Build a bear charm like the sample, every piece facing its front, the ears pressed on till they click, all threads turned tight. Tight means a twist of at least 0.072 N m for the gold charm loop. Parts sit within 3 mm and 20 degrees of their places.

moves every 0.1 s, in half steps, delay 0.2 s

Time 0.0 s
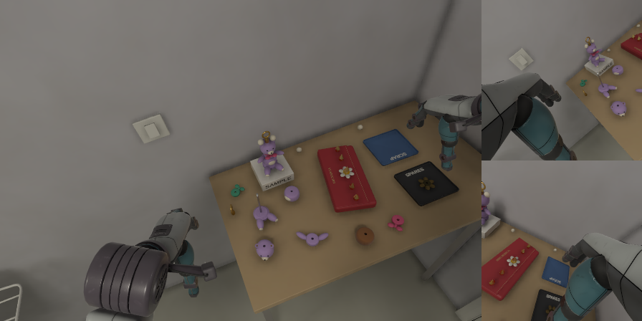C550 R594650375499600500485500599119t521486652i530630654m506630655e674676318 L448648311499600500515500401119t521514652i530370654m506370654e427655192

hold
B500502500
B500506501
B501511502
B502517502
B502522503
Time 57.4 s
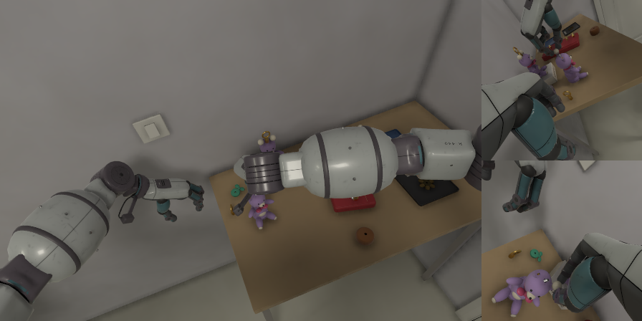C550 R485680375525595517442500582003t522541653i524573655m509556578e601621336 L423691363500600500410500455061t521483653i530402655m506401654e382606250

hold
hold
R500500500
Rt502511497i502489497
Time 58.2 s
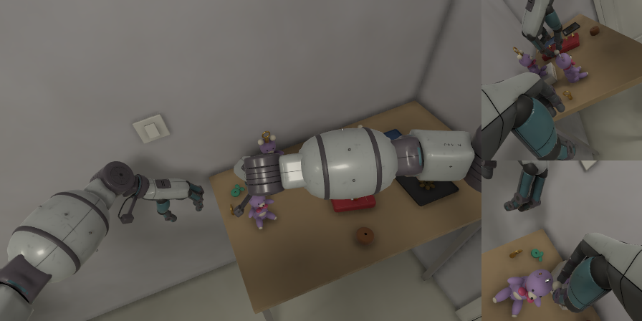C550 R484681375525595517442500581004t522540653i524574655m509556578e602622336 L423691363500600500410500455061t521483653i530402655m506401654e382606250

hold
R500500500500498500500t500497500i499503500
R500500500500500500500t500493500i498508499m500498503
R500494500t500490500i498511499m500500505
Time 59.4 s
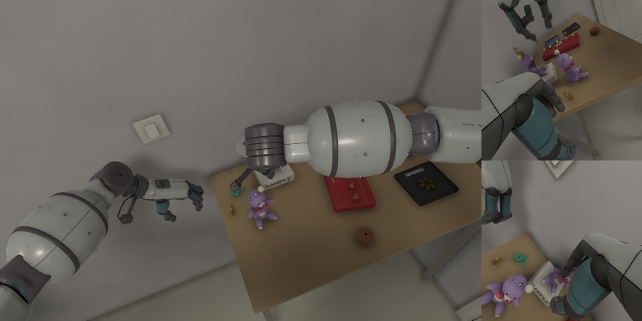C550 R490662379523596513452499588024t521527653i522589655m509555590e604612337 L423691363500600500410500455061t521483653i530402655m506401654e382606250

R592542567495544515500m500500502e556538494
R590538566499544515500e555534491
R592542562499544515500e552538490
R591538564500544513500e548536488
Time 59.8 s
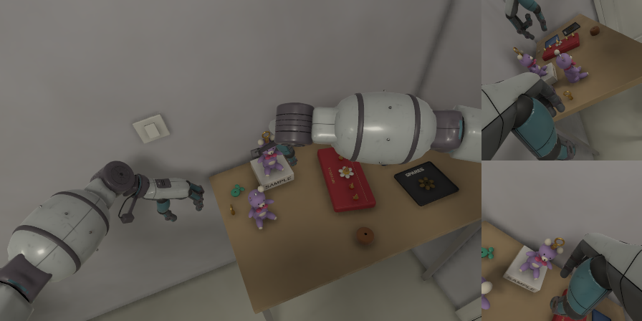C550 R510668394514599502483501599024t521527653i522589655m509554592e617618336 L423691363500600500410500455061t521483653i530402655m506401654e382606250

R591540564502544514500e544536488
R589540563504544515500e542534487
R589540563504544515500e540532486
R590540562506542514500e536532486
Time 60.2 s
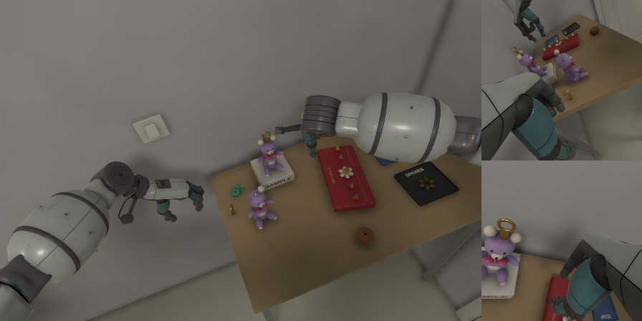C550 R529677408502600499517501599024t521527653i522589655m509554593e628626333 L423691363500600500410500455061t521483653i530402655m506401654e382606250

R591540560507542512500e531534486
R590538562509544513500e524530487
R588540561510544512500e520530487
R588540561510544512500e514528489
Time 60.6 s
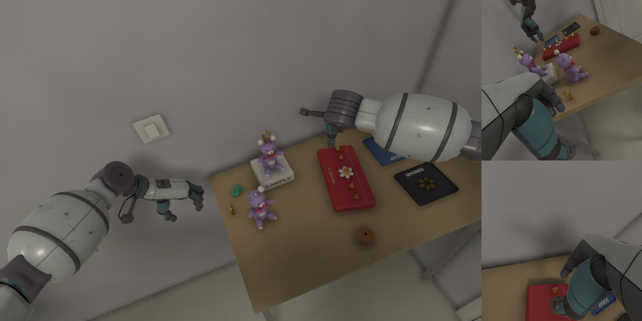C550 R549685422491600503548501588024t521527653i522589655m509554593e636633330 L423691363500600500410500455061t521483653i530402655m506401654e382606250

R587542560513544511500e509528491
R585538559514542509500e502524492
R577536553512538508500e496522494
R566530548513534506500e490518497
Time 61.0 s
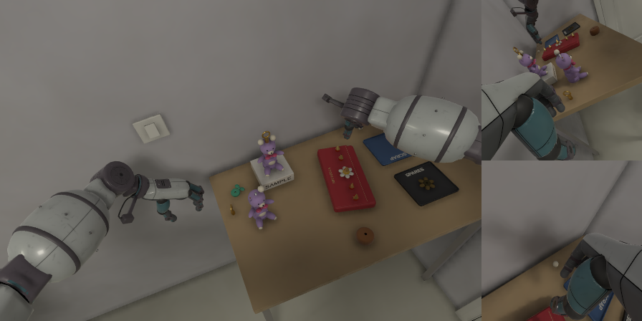C550 R569694435485598515574501567024t521527653i522589655m509554593e639639328 L423691363500600500410500455061t521483653i530402655m506401654e382606250

R553530537512530503500e487516498
R541522531510522503500
R523510518506512501500
hold
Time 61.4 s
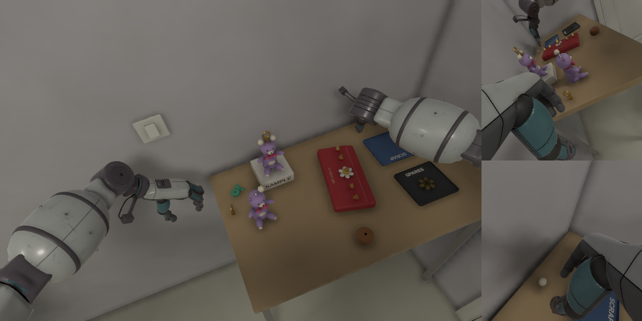C550 R583701445485596526588501547024t521527653i522589655m509554593e637644327 L423691363500600500410500455061t521483653i530402655m506401654e382606250

R500500500
R498500499500500500500
R498502504t500502500i500498500
R492508521t500505500i500495500
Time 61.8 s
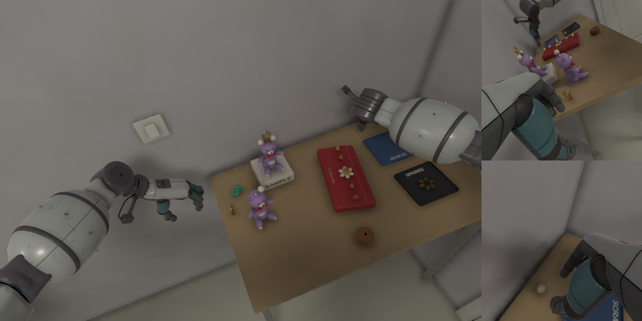C550 R585702447486595528590500544024t521527653i522589655m509554593e636644327 L423691363500600500410500455061t521483653i530402655m506401654e382606250

R486516538t500505500
R483524540t500505500i501495500
R486528533t500504500i501495500
R493532519t500504500i501495500
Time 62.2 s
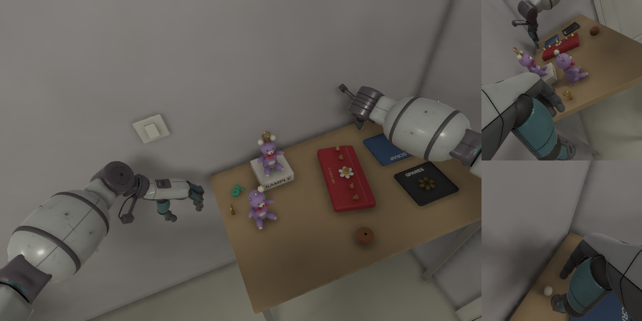C550 R583705452486595527590501544018t521531653i523585655m509554593e631644329 L423691363499600500410499455061t521483653i530402655m506401654e382606250

R499530506t500504500i500495500
R500526500t500504500i500495500
R500518500t500504500i500495500
R500510500t500504500i501495500
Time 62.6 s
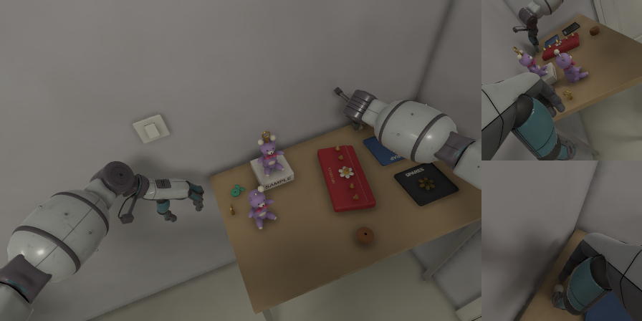C550 R582711456486595527590501544010t521536653i523579655m509554593e623646330 L423691363500600500410500455061t521483653i530402655m506401654e382606250

Rt500504500i501495500
Rt500502499i500498499
Rt501507498i501493498m500500498
Rt501512496i502488496m500499496
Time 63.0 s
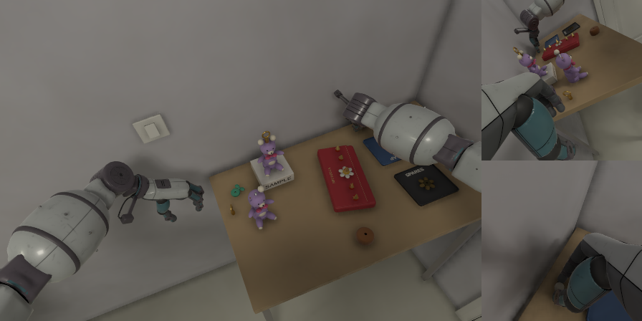C550 R581713456486595528590500544005t522539654i524575655m509554593e622648329 L423691363500600500410500455061t521483653i530402655m506401654e382606250

Rt501514496i502487496
Rt501514496i502487496m500500496
Rm500500496
Rm500500496
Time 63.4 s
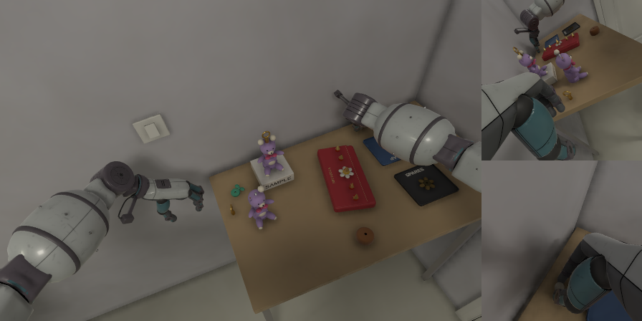C550 R582713456486595528590500544003t521540653i524574655m509554589e622648329 L423691363500600500410500455061t521483653i530402655m506401654e382606250

Rm500500496
R500496500
R498472499m500500496e511480505
R494444495500498500500
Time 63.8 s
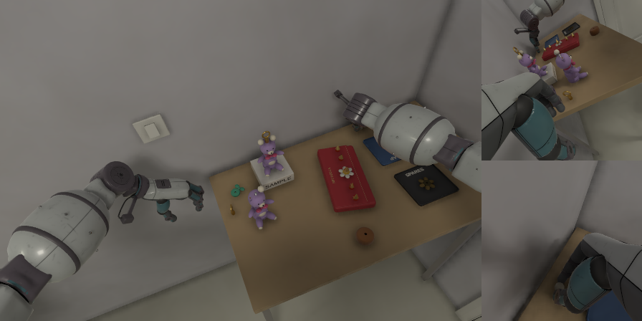C550 R582713456486595528590500544003t521540653i524574655m509554584e622648329 L423691363500600500410500455061t521483653i530402655m506401654e382606250

R469432476500496500500m500500496
R441442451498494499500
R423452438498492499500
R413464431500490500500t503513497m500502499e512494499
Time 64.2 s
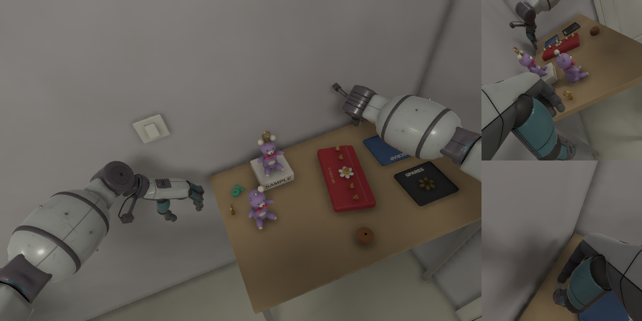C550 R577702452485595528589500546003t521540653i524573655m509554580e626643330 L423691363500600500410500455061t521483653i530402655m506401654e382606250

R411470428500488500500e504494502
R411470428497488501500e495496502
R411470426497490501500e485498504
R410470425497488501500e480498504
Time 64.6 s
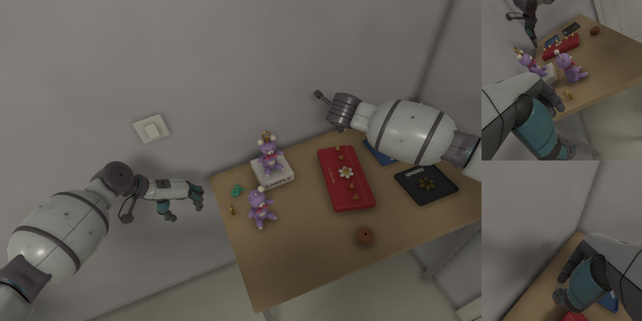C550 R559693437484595527585499552004t521540653i524574655m509556579e629642330 L423691363500600500410500455061t521483653i530402655m506401654e382606250

R409468427497484501500e480498504
R411470428498478499500e482496505
R411472428498470499500e489494504
R412468429497462501500e496490505
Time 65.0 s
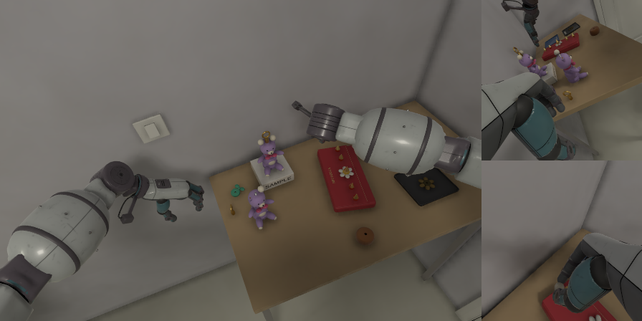C550 R539686421481595525579500561004t521540653i524574655m509556579e626642330 L423691363500600500410500455061t521483653i530402655m506401654e382606250

R413468431497454501500e503488504
R415470432497446501500e505488503
R421470437499444502500e508488502
R426474442499442502500e511488501
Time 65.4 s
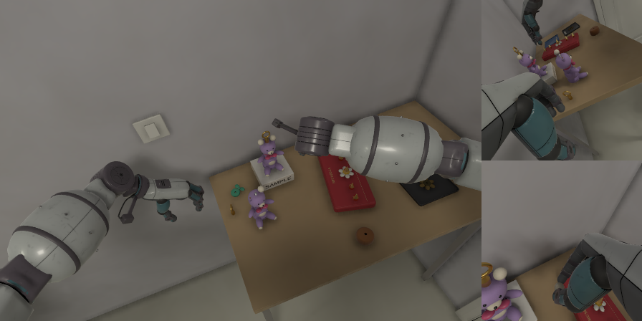C550 R520679406475595518557500582004t521540653i524574655m509556579e625640331 L423691363500600500410500455061t521483653i530402655m506401654e382606250

R430476446497442501500e508488502
R432474447497442501500e505488503
R432474447498442504500e501488503
R431476449498442504500e496488503
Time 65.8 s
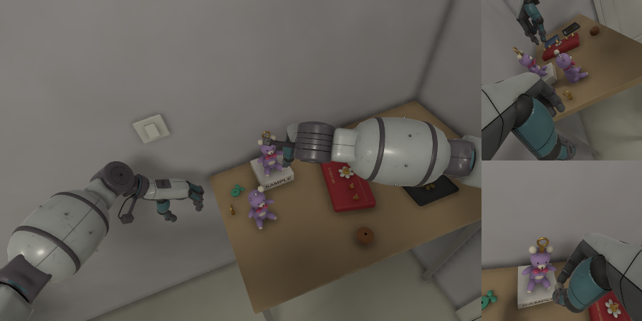C550 R504674392471595506518500598004t521540653i524574655m509556579e626637332 L423691363500600500410500455061t521483653i530402655m506401654e382606250

R431474449499442502500
R430476448499442502500
R431482449499444502500
R434494452498448504500
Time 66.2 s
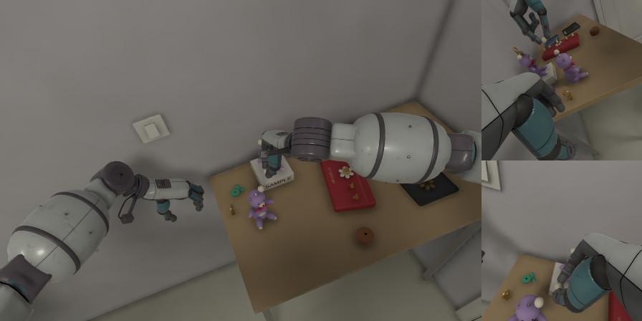C550 R490668380471595493476500597004t521540653i524574655m509556579e625633333 L423691363500600500410500455061t521483653i530402655m506401654e382606250

R450518465498460504500e477508502
R468540475499472502500
R485552490
R495552497499496502500
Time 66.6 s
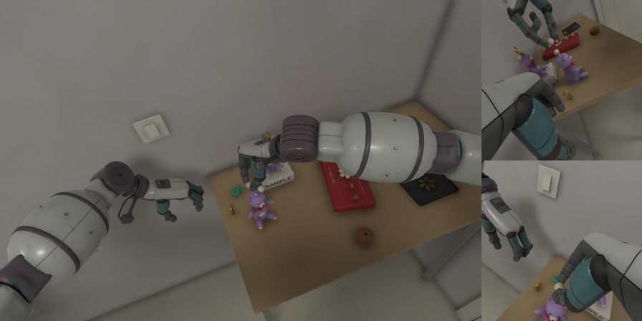C550 R478669371475595483445500583004t521540653i524574655m509556579e619633334 L423691363500600500410500455061t521483653i530402655m506401654e382606250

R500532500
hold
R500500500
hold
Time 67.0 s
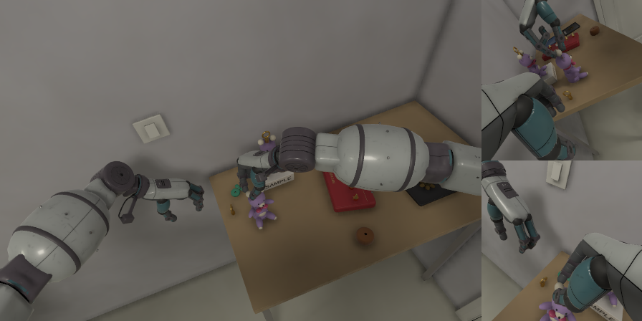C550 R476678370475595482442500581004t521540653i524574655m509556579e618639332 L423691363500600500410500455061t521483653i530402655m506401654e382606250

R500502500
R501510498
R501516498t503514496
R501518498
R500512500
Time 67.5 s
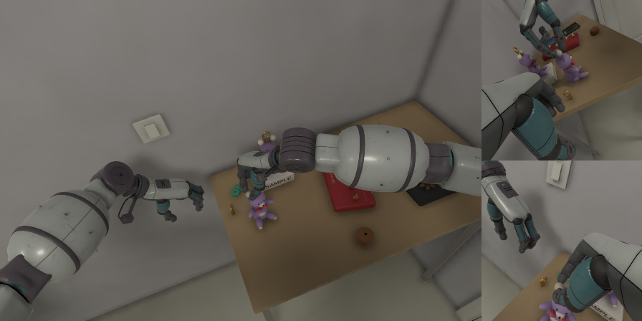C550 R476679370475595482442500581004t521540653i524574655m509556579e618639332 L423691363500600500410500455061t521483653i530402655m506401654e382606250

R500506500
R500502500
hold
hold
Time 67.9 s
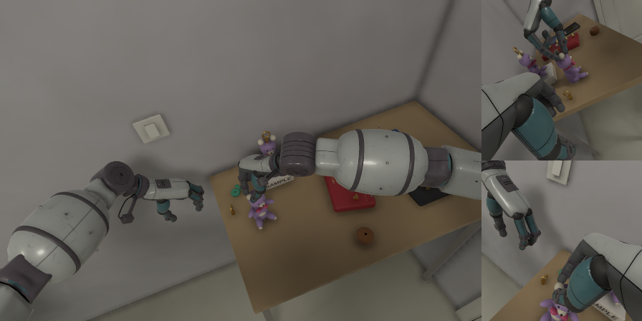C550 R476681370475595482442500581004t522540653i524574655m509556579e618641332 L423691363500600500410500455061t521483653i530402655m506401654e382606250

hold
Lt500503501i499495501m500505498
Lt500512501i497485501m500521487
Lt500523500i494475500m501537465
Lt500526498i493476497m502538449
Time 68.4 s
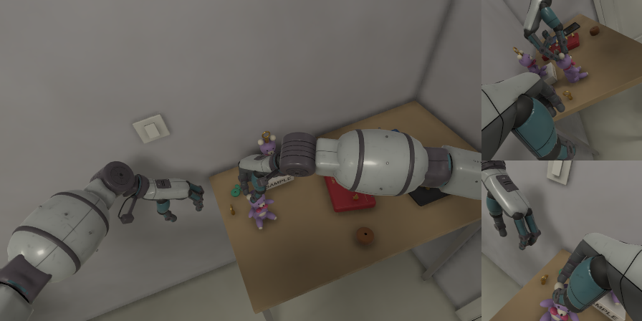C550 R477681370475595482442500581004t522540653i524574655m509556579e618641332 L423691363500600500410500455061t521483653i530401655m506402654e382606250

Lt500520497i495484496m502521457
Lm501508474
Lm501502490
Lm500501495
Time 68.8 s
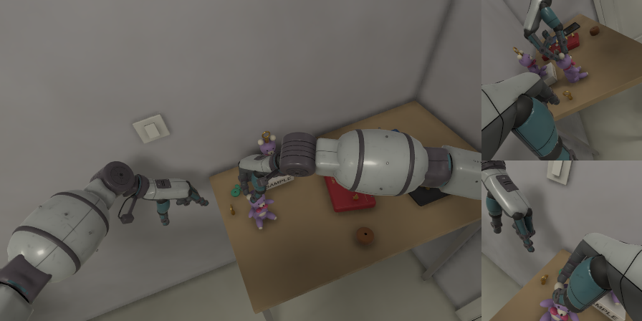C550 R477681370475595482442500581004t522540653i524574655m509556579e618641332 L423691363500600500410500455079t521510653i523376655m508444604e382606250

hold
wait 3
Rt502508498i501492498 Lt500491502i499503500
R500500500500498500500t500501500i500499500 Lt500488502i499506500
R500500500500500500500t500499500i500501500 Lt500485502i500508500
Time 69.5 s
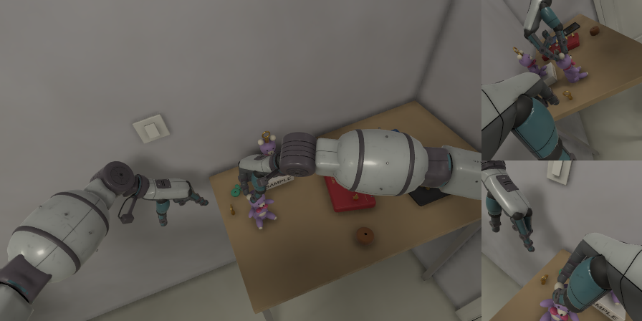C550 R477681370475595482442500581004t522540653i524574655m509556579e618641332 L423691363500600500410500455082t521514652i522376654m508446593e382606250

Lt500487500i500506498
Rt500499500i500501500 Lt500490500
R500500500500498500500t500499500 Lt500491500i500504499
R500500500500500500500t500496500i499504500 Lt500491500i500506500
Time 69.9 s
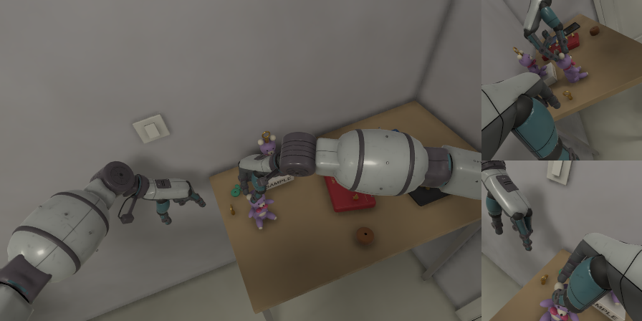C550 R477681370475595482442500581007t522539653i524575655m509556579e618641332 L423691363500600500410500455061t522498654i522387656m508446593e382606250

R499494502500504500500t500492499i499509499m500501504 Lt500490500i500509500
R500470500t500490500i499512500m500498508e499478506 Lt500491500i500511500
R500444500500502500500t500489500i499512500m500496508e500464509 Lt500491500i500511500
R504432497498514504500t500489500i499511500m499498509e504468506 Lt500491500i500511500
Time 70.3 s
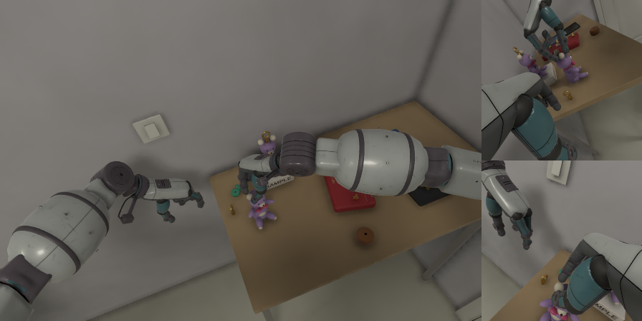C550 R477681370475595482442500582012t522535653i523579655m509556579e618641332 L423691363500600500410500455047t522487654i522394655m508446593e382606250

R508440493495528506500t500489500i499510500m499500507e510482503 Lt500491500i501511500
R514462489495542511500t500489500i499511500e512502497 Lt500491500i501511500
R518488486494550513500t500488500i500511500e512524494 Lt500491499i501511500
R516502486496552513500t500488500i500511500e506536492 Lt500490499i501511500
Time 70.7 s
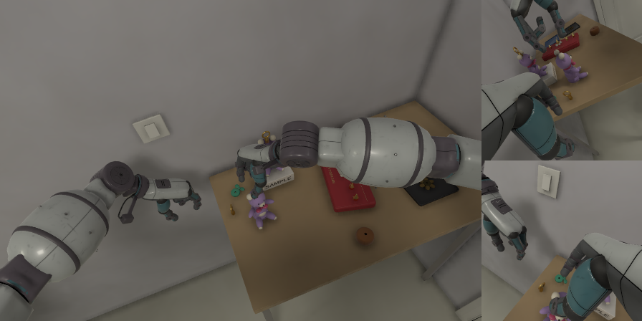C550 R477668369470594484452500588031t522522653i522594655m508554590e619635333 L423691363500600500410500455029t521477654i522407655m508446593e382606250

R514508485497554514500t500488500i500511500e496540489 Lt500490500i501512500
R512510484499554515500t500489500i500511500e490542488 Lt500491500i501505500
R513516482500554513500t500493500e481546489 Lt500492500i501505500
R513520482502554514500e473548487 Lt500497500i500503500
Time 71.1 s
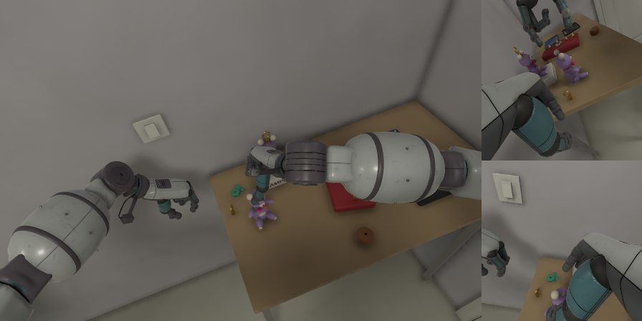C550 R481667367456589495489500599053t521508653i522608655m508554593e621642331 L423691363500600500410500455011t522465653i523421655m508446593e382606250

R511520481505554513500e466546488 Lt500497500
R511524481505554513500e458546486 Lt500497499i500504499m500500499
R510526480506554512500e451540487 L503500499500498500500t500499500i500501500m501500500
R510530480508554511500e448512497 L521490503500486500500t500497499i500503499
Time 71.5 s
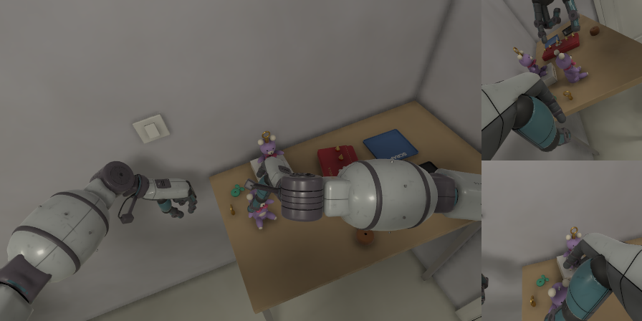C550 R483670364447584515529501596063t521501653i522615655m508554593e616652328 L423691363500600500410500455002t522459653i524426655m508446593e382606250

R508536479510554512500e444512497 L541482507500472500500t500492498i501508498m500500497
R509544482511552510500e438534486 L562472510500462500500t500499500i500501500m499500500
R509554482510550507500e437540478 L573466511501454498500t500502501i500496501
R504560487509540504500e451502496 L574464512501452498500i499494502m500500502
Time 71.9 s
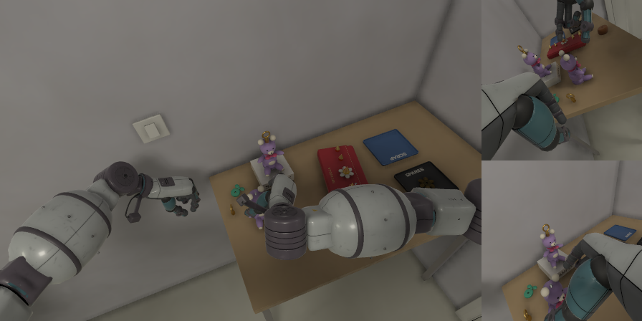C550 R486676361450576541564501577063t521501653i522615655m508554593e606657327 L427689364499600500416499446000t522455652i524430654m509446592e381605248

R501566489505526503500e466464515 L573464511500454500500
R502568496502516501500e480476510 L572466513502454501500
R503564499500508500500e491526487 L571466514503454499500
R501562498e502564468 L572468513501454498500
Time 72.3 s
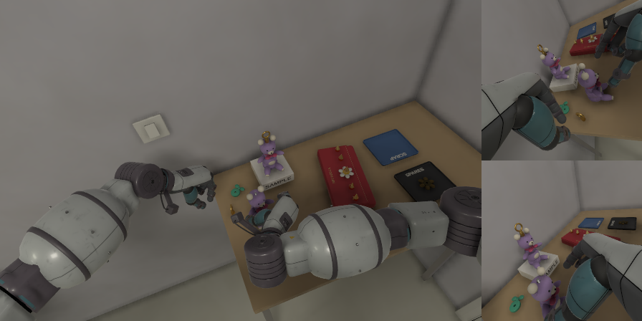C550 R488688359461571559583501555063t521501653i522615655m508554593e596659326 L443682366500600499439499421000t522457653i524426655m508446593e381604247

R501560498e505578458 L577468511500450500500
R500556500e505578453 L581468512500448500500
R501540498e505554467 L582482515502446501500
Re502522487 L579498516502446501500
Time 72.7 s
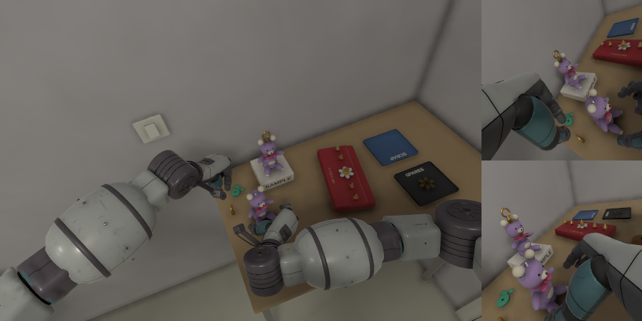C550 R488702359463571560586501552063t521501653i522615655m508554593e595669320 L459674369500600499471499404000t522457653i524426655m509446593e382607254

L568508515500454500500
L553512510499464502500
L531510504499480502500
R498500499
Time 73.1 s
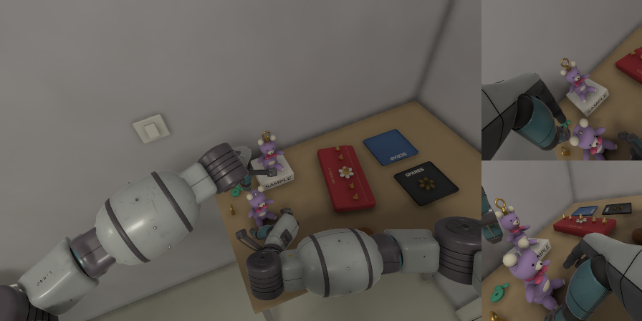C550 R488707359463571560585501552063t521501653i522615655m508554593e596676316 L476673373501600500509500400000t522457653i524426655m509446593e388617273

hold
hold
hold
hold
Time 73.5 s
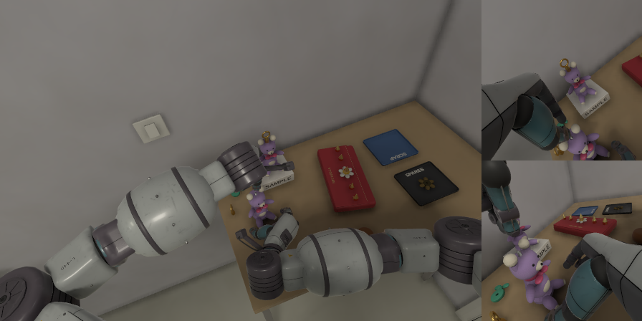C550 R488707359463571560585501552063t521501653i522615655m508554593e596676316 L480674373500600500518500402000t522457653i524426655m509446593e390620279

hold
hold
L500500500
hold
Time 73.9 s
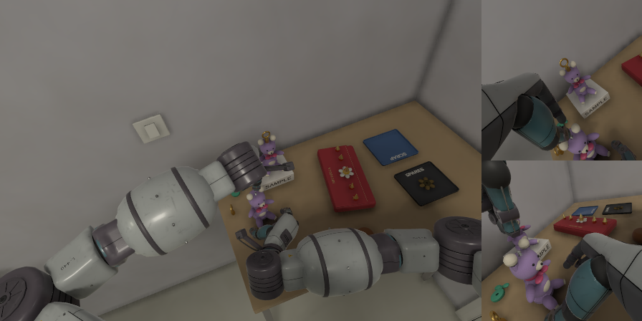C550 R488707359463571560585501552063t521501653i522615655m508554593e596676316 L480674373500600500517500402000t522457653i524426655m509446593e390620279

hold
R497512507t500503500i500498500e495518487 L496504498t500497500i501504500
R490524515501500498500t500505500i500496500e491536473 L494506495t500495500i501506500
R488528516t500505500e487544467 L492506494t500495500i501507500
R488522516502502501500t500505500i500496500e489540468 L492504494t500495500i501506499
R490520515t500505500i500496500e491530473 L492506494t499496500i500504499
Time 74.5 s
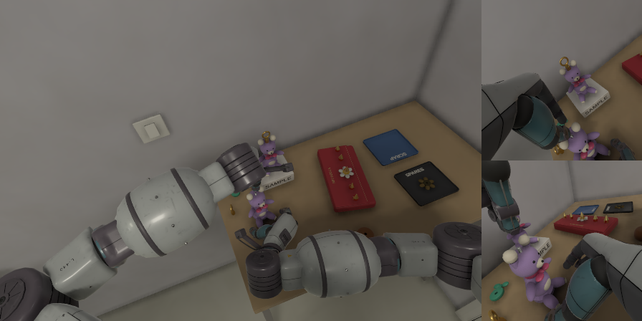C550 R487710360463571560585500552060t522503653i522613655m508554593e595680313 L479675373500600500518500402000t522455653i525429656m509446593e390620278

R493516514502500501500t500505500i500496500e492520480 L492506494t500498499i501505499
R497510507t500505500i500496500e496512489 L491506496500498500500t500497499i500505499m500500497
R499504502t499504500i499496500 L491506496m500501496
Rt499505500i500496500 L492506494
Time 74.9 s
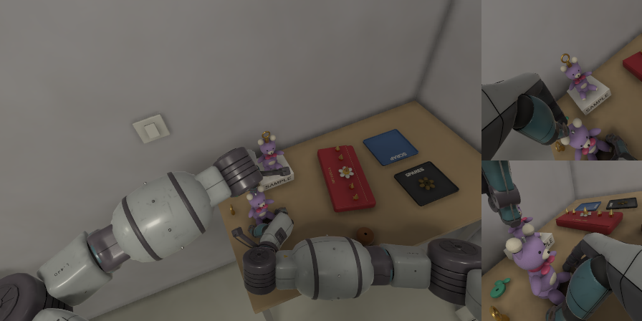C550 R485714364464571560586500551052t522509653i522608655m508554593e592686308 L477676371500600500517500402000t521451653i525433655m509446593e389619276

Ri500496500 L492506494t500496499m500500496
Rt499505500i500496500 L491506496
Ri500496500 L491506496
Rt498504500i499496500 L492506494
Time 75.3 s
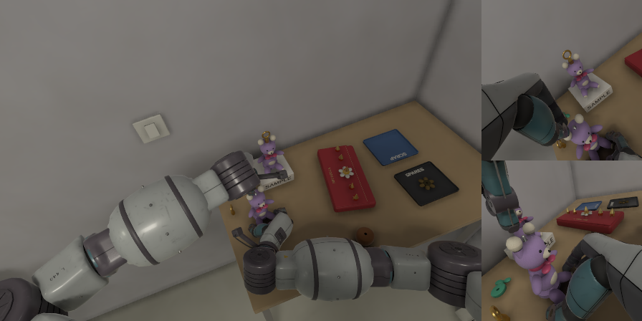C550 R485714364463571561586500552047t523512653i522604655m508554593e592687307 L475677370500600500518500402000t521452653i525435655m509447588e388618274

Rt498504500i499496500 L492506494m500500501
Rt498504500i499496500 L495508497t500497499i500503499
Rt499504500i500496500 L500510500
Rt499500500i500499500 L502514501i500502499
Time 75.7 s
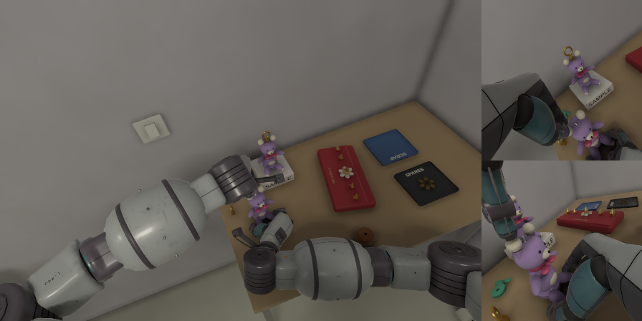C550 R485714364463571561586500552043t523515653i521602655m508554593e592687307 L473678369500600500518500402000t521452653i525435655m509446587e387617271

Rt499508499i501492499m500500499 L502516501t500497499i501500500m500500501
Rt500516498i502484498m501500496 L502520501t501494498i501502499m500500502
Rt500522497i503479497 L503524499t501490497i501505498m500500501
R499502502m500500496 L503528499t501487496i501509497m500500499
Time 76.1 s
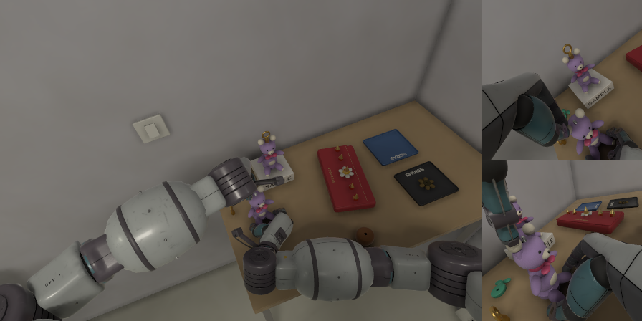C550 R485714364464571561586500552041t523516653i521601655m508554592e592687307 L473680369500600500518500402000t521453654i525437655m509446588e387618271

Rt499522497i502478497m500500496 L503530499t501485496i501510497m500500497
Rm500500496 L503532499t502485496m500500496
Rm500500496 L502530501t502486497i501509497
L500520500t503482494i503515494m500499497
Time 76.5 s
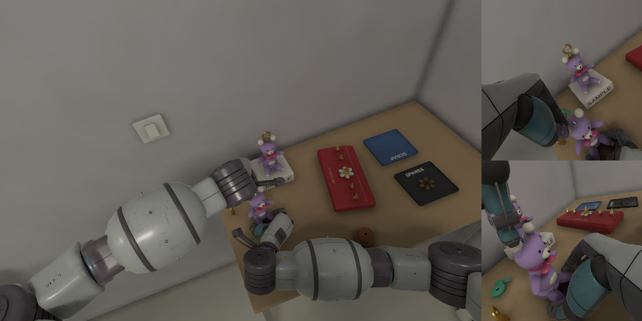C550 R485714364464571561586500552038t524518653i522599655m509554587e592687307 L474681369500600501518501402000t520452653i525437655m509446587e387618271

Rm500500496 L497508501t503486496i502512496
L496496503t502492498i501507498
Rm500500496 L501486503t502484495i502514495
L518486513t501494498i500504498m500500501
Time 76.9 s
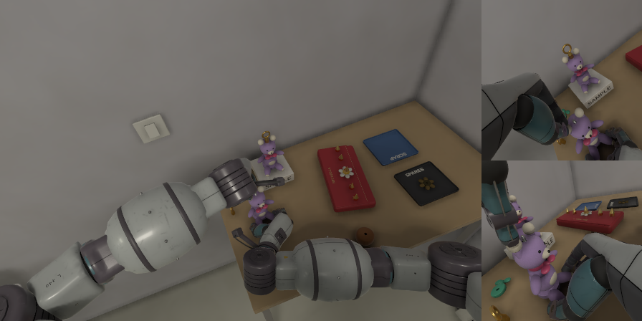C550 R485714364463571561586500552038t523518653i522599655m509554583e592687307 L473680369500600500518500402000t520450653i526436655m509445584e387618271

Rm500501498 L532492525t501498499i500499500m500501504
L539500530m500501506
L535502528m500500506
L523508518t501494499i500501500m500500505
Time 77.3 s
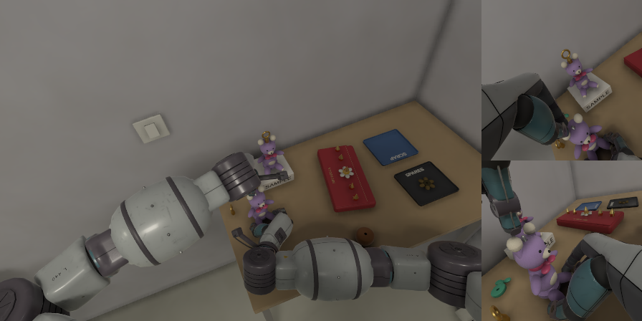C550 R485714364463571561586500552038t523518653i522599654m509555579e592687307 L477678371500600500518500402000t520452654i525437655m509445585e389620276

L506514505t501492498i500502499m500500502
L499516497t501493499i500502500
L497516496t502488497i502510497m500500496
L497520496t503477491i504523491
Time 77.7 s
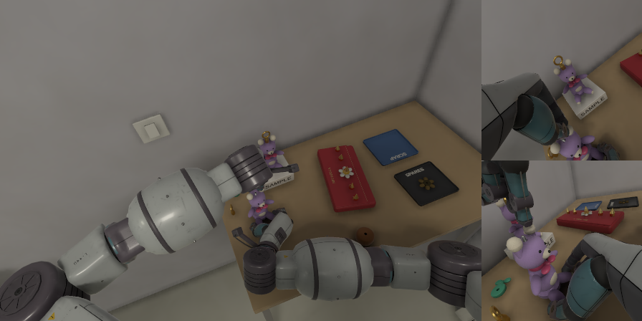C550 R485714364463571561586500552039t523518653i522599654m509555579e592687307 L482679375500600500518500402000t520451654i525435655m509446591e392624282

L497526496t503485494i503516494m500500496
L497530496t501500500i499500500m500500496
L495532496t501499500m500500501
L495532496t503480493i503520492m500499500
